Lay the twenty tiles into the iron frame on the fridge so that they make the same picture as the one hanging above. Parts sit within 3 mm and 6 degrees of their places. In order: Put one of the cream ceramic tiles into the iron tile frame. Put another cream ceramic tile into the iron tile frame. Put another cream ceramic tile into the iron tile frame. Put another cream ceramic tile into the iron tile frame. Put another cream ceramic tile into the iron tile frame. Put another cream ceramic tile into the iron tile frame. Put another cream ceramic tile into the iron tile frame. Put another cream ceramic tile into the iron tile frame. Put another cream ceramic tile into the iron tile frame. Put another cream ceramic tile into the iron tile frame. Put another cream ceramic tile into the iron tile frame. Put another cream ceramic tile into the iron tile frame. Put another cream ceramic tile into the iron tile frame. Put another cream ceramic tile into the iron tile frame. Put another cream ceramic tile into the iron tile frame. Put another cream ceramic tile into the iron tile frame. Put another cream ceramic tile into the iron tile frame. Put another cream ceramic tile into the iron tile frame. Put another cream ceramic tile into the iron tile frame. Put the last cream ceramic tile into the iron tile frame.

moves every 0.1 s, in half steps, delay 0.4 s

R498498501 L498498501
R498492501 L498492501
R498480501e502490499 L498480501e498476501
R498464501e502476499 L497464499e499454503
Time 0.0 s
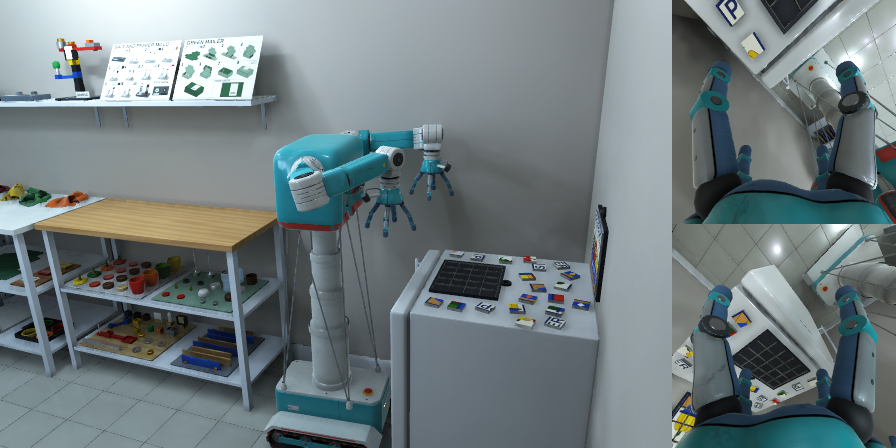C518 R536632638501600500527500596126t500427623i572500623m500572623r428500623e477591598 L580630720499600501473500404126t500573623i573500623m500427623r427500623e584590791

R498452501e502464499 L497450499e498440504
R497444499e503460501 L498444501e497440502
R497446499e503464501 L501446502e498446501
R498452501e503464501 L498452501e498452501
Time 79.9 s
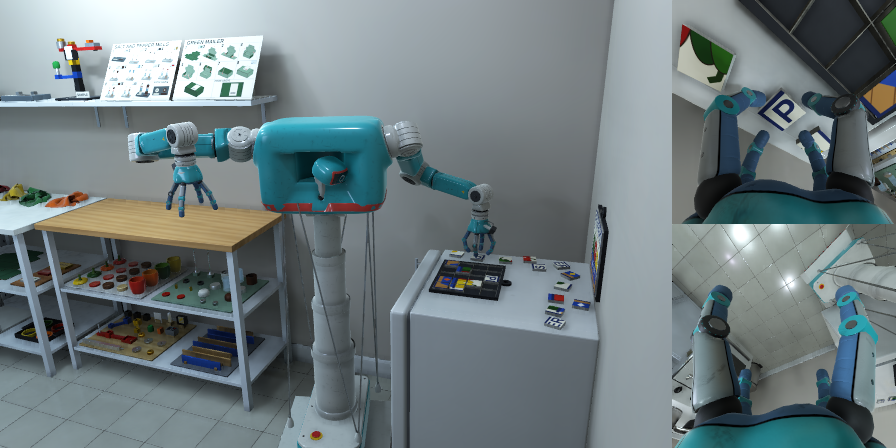C518 R386607626500600499599500487126t500427623i572500623m500572623r428500623e338570678 L622682706500600500454500411055t500534623i534500623m500465623r465500623e569615753

L497506502e491510495
L495516504500498500500e484520489
L497520502e485524487
L498520501e487522487
L498516501e493514491
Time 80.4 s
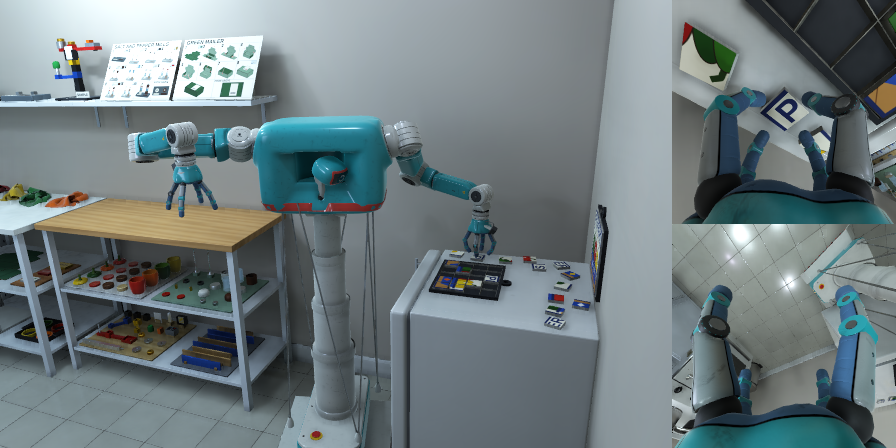C518 R386607626500600499599500487126t500427623i572500623m500572623r428500623e338570678 L623682706500600500454500411055t500534623i534500623m500465623r465500623e569616753

L500510500e498508494
L500504500
hold
hold
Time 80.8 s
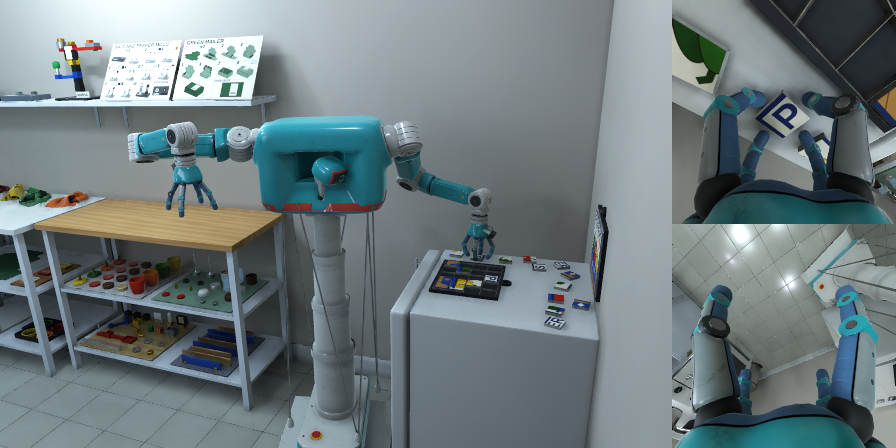C518 R386607626500600499599500487126t500427623i572500623m500572623r428500623e338570678 L622687707500600500455500411055t500534623i534500623m500465623r465500623e566620750

hold
L500498500t500497500i496500500m500504500r504500500
Lt500496500i495500500
Lt500496500i495500500m500504500r505500500
Lt500496500i495500500m500504500r504500500
Lt500496500i495500500m500504500r504500500
Lt500496500i495500500m500504500r504500500
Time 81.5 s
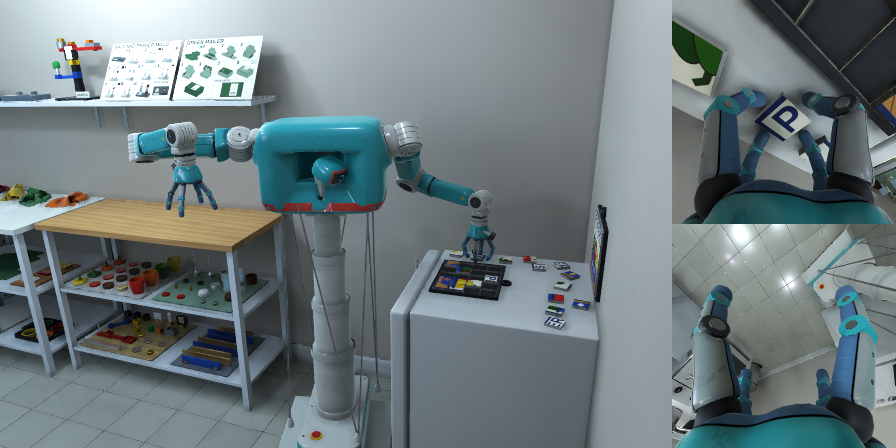C518 R386607626500600499599500487126t500427623i572500623m500572623r428500623e338570678 L622688707500600500454500411054t500534623i534500623m500466623r466500623e565621750

Lt500496500i499500500m500504500r504500500
Lt500499500i496500499m500503500
L500486500t500495498i490500496m500509497r509500497
L502474499t500490496i483500493m500515494r515500494e496504498
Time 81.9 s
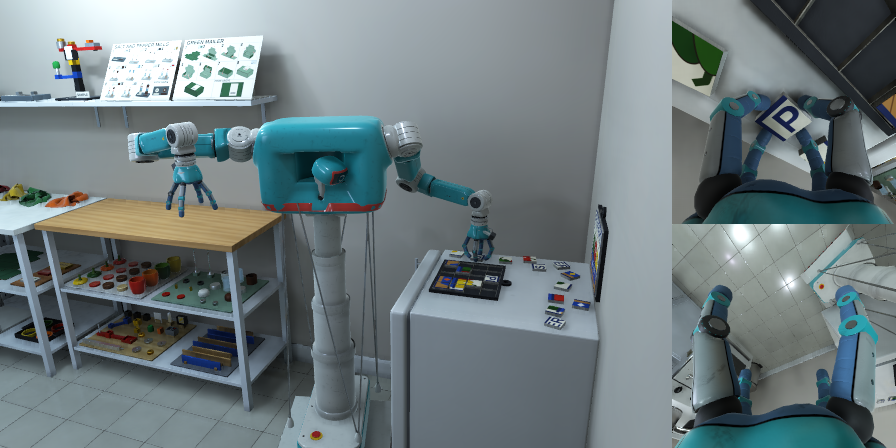C518 R386607626500600499599500487126t500427623i572500623m500572623r428500623e338570678 L622688707500600500454500411044t500528623i528500623m500470623r471500623e565621750

L506466488500498500500t500489495i483500493m500517493r517500493e497516487
L508466471t500490496m500516494e511518481
L514478449500496500500e530522474
L522490430500492500500e549526465
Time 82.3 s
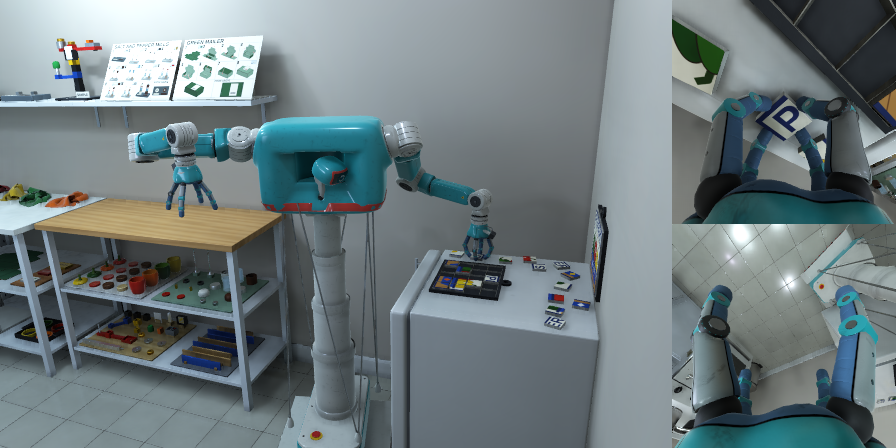C518 R386607626500600499599500487126t500427623i572500623m500572623r428500623e338570678 L622686707500600500455500411041t500526623i527500623m500472623r472500623e565620750

L523496422500492500500e559522462
L523498422500492500500
L520498428500492500500
L519496437500494500500
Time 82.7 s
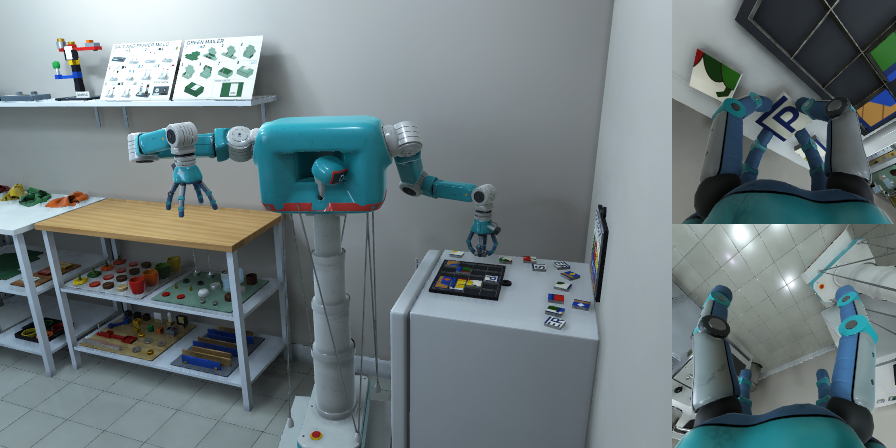C518 R386607626500600499599500487126t500427623i572500623m500572623r428500623e338570678 L624681699500600500457500410040t500526622i526500623m500472623r473500623e568624746

L513498455500496500500
L508500474
L503502490500498500500
L500502497
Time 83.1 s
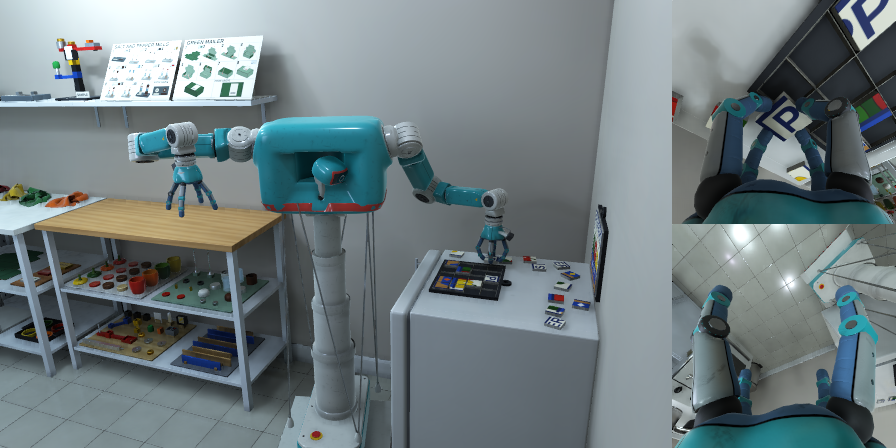C518 R386607626500600499599500487126t500427623i572500623m500572623r428500623e338570678 L629681683500600500462500407040t500526622i526500623m500472623r473500623e580629737

hold
hold
hold
hold
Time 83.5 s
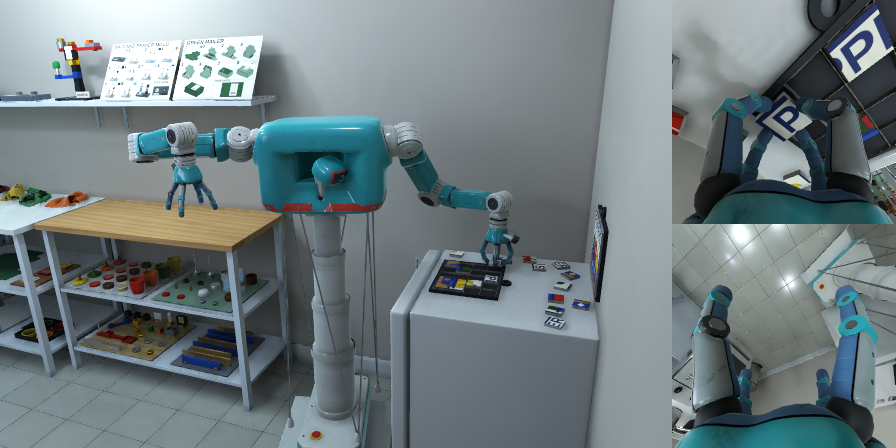C518 R386607626500600499599500487126t500427623i572500623m500572623r428500623e338570678 L630681678500600500464500407040t500526622i526500623m500472623r473500623e584631732

hold
L500504503
L498512504
L498514504
L500512503
L498506501
hold
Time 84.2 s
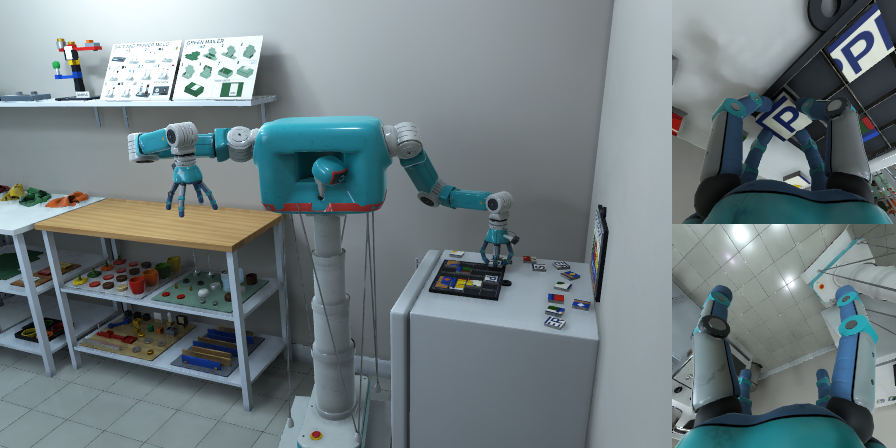C518 R386607626500600499599500487126t500427623i572500623m500572623r428500623e338570678 L630682678500600500464500407040t500526622i526500623m500472623r473500623e584631732

hold
hold
L500500500t500495498i492500497m500508497r508500497
Lt500501500i499500500m500501500r501500500
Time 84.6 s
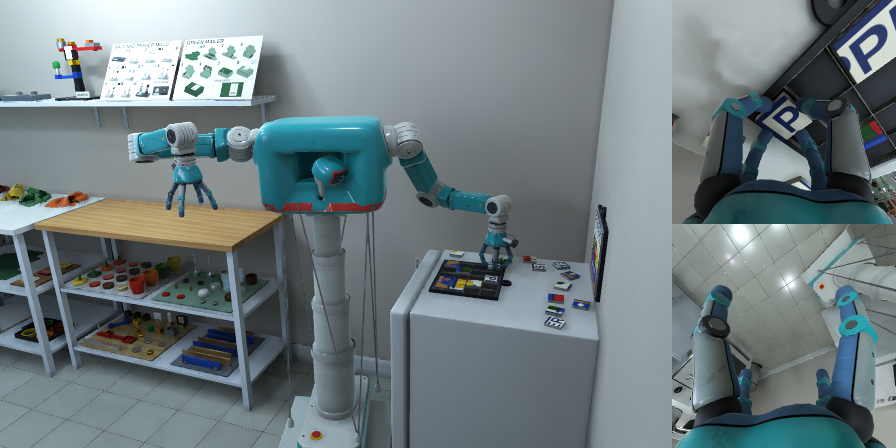C518 R386607626500600499599500487126t500427623i572500623m500572623r428500623e338570678 L630685678500600500464500407040t500526622i526500623m500472623r473500623e583632732

L500500500t500501500i501500500m500499500r499500500
Lt500502500i503500500m500497500r498500500
Lt500503500i504500500m500496500r497500500
L501498502t500506500i506500500m500494500r495500500
L501488502i507500500m500493500e498502497
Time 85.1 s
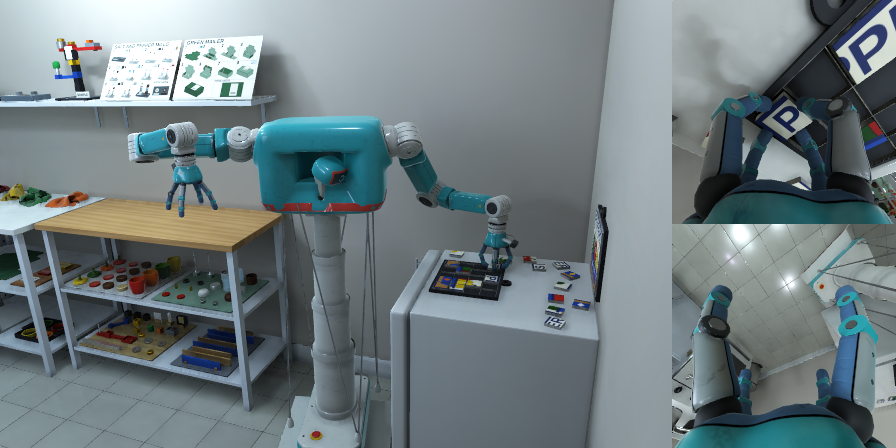C518 R386607626500600499599500487126t500427623i572500623m500572623r428500623e338570678 L630685678500600500464500407042t500527623i527500623m500472623r472500623e583632732

L504478502
L516478508498498501500i502500500m500499500
L538484519500496500500r499500500
L564492534500494500500
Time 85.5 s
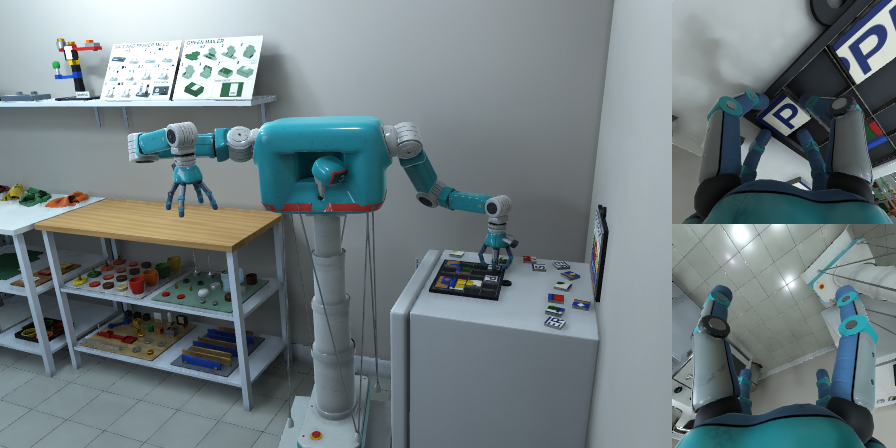C518 R386607626500600499599500487126t500427623i572500623m500572623r428500623e338570678 L630685678500600500464500407051t500532623i532500623m500467623r468500623e583632732

L588496545500492500500t500501500e539482495
L599498549500490500500e544480488
L598498548500490500500e548478483
L591498546500492500500e546476482
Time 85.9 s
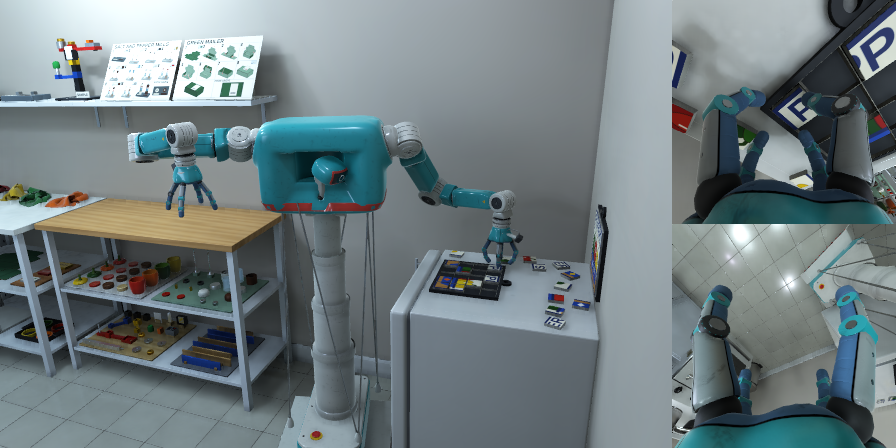C518 R386607626500600499599500487126t500427623i572500623m500572623r428500623e338570678 L635681681500600500466500406056t500534623i535500623m500465623r466500623e585630733

L579500540500494500500e544478481
L556502530e531484484
L535502519500496497500
hold
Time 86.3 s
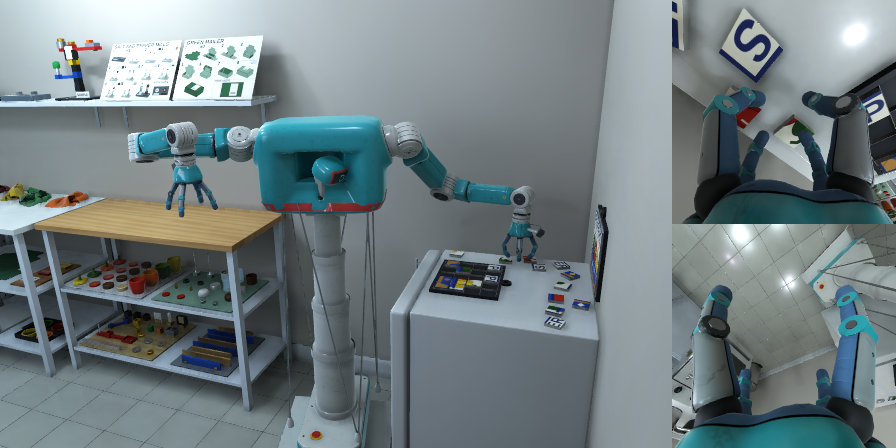C518 R386607626500600499599500487126t500427623i572500623m500572623r428500623e338570678 L656681692499600500473500404056t500535623i535500623m500465623r466500623e594626730

L504500502500500500500
hold
hold
hold
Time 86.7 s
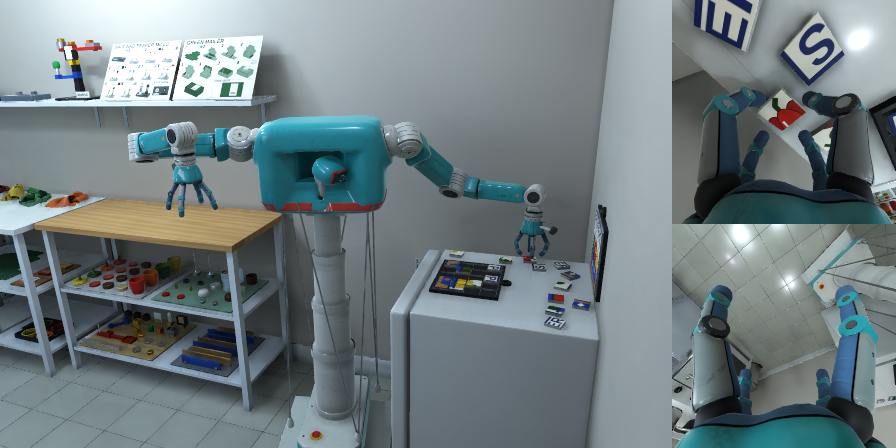C518 R386607626500600499599500487126t500427623i572500623m500572623r428500623e338570678 L667682697500600500476500403056t500535623i535500623m500465623r466500623e601622727

hold
L498502507500498500500
L496506511
L496512508
L500514503
